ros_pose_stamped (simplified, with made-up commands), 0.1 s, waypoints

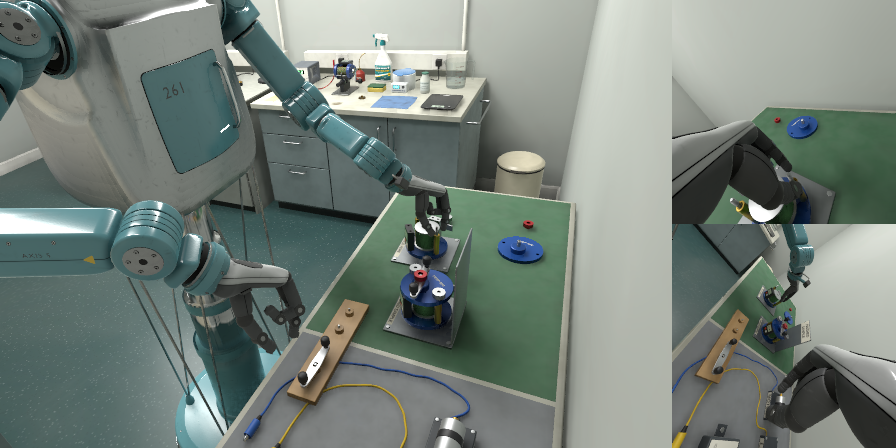R 459 -303 210, 31 -14 -94, 42 91 0, 12, tips 15 28 124, 15 65 126, 7 44 74. L 550 199 92, 29 -17 -94, -58 -82 -3, 10, tips 16 -27 124, 16 -60 125, 6 -45 64. Base. Camera 749 -643 656, -41 74 -53, 90 43 -9
right_pose: {position: {x: 0.4592, y: -0.3028, z: 0.2099}, orientation: {x: 0.213, y: 0.962, z: -0.037, w: 0.170}}
right_gripper: {position: 0.0115}
right_thumb: {thumb_x: 0.0151, thumb_y: 0.0281, thumb_z: 0.1243}
right_index: {index_x: 0.0149, index_y: 0.0655, index_z: 0.1257}
right_middle: {middle_x: 0.0067, middle_y: 0.0437, middle_z: 0.0737}
left_pose: {position: {x: 0.5498, y: 0.1986, z: 0.0922}, orientation: {x: 0.938, y: -0.300, z: 0.169, w: 0.037}}
left_gripper: {position: 0.0100}
left_thumb: {thumb_x: 0.0155, thumb_y: -0.0273, thumb_z: 0.1242}
left_index: {index_x: 0.0159, index_y: -0.0595, index_z: 0.1251}
left_middle: {middle_x: 0.0063, middle_y: -0.0451, middle_z: 0.0642}
base: {forward: 0.0000, left: 0.0000, turn_left: 0.000}

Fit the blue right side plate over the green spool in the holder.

right_pose: {position: {x: 0.4589, y: -0.3031, z: 0.2094}, orientation: {x: 0.218, y: 0.961, z: -0.037, w: 0.168}}
right_thumb: {thumb_x: 0.0150, thumb_y: 0.0282, thumb_z: 0.1243}
right_index: {index_x: 0.0147, index_y: 0.0653, index_z: 0.1257}
right_middle: {middle_x: 0.0066, middle_y: 0.0436, middle_z: 0.0722}
left_pose: {position: {x: 0.5497, y: 0.1985, z: 0.1036}, orientation: {x: 0.939, y: -0.300, z: 0.166, w: 0.040}}
left_gripper: {position: 0.0109}
left_thumb: {thumb_x: 0.0155, thumb_y: -0.0279, thumb_z: 0.1242}
left_index: {index_x: 0.0153, index_y: -0.0646, index_z: 0.1251}
left_middle: {middle_x: 0.0063, middle_y: -0.0438, middle_z: 0.0705}
base: {forward: 0.0001, left: -0.0005, turn_left: 0.000}
